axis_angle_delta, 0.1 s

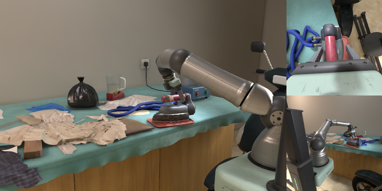R 666 -160 130, -10 -43 -89, -97 23 0, 77. Base. Camera -357 839 470, 78 -58 -22, -59 -80 1

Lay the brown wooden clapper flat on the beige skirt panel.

position: 0.5 1.6 3.4; rotation: 0.64 -0.24 0.73 0.4
base: 0.0 0.0 0.0
